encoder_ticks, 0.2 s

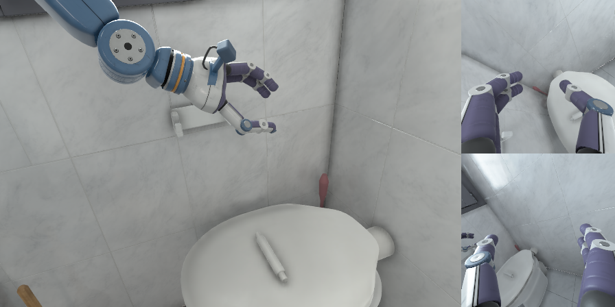R joints 146 45 119 113 -48 -69, 629 -239 391, 85 53 -6, 47 -80 -38, 126, tips 0 -75 146, 12 74 147, -12 74 147. L joints 154 23 121 0 31 23, 654 295 377, 89 0 -46, -32 -72 -61, 59, tips 0 44 146, 12 -33 147, -12 -33 147. Torso joints 450. Camera 464 -117 526, 24 85 -47, 95 -31 -9
3709,2559,3401,3338,1503,1267,126,0,-75,146,12,74,147,-12,74,147,3802,2306,3428,2054,2397,2314,59,0,44,146,12,-33,147,-12,-33,147,450

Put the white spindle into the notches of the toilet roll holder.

3709,2558,3401,3337,1503,1269,126,0,-75,146,12,74,147,-12,74,147,3776,2231,3403,2235,2359,2145,48,0,33,146,12,-30,147,-12,-30,147,450
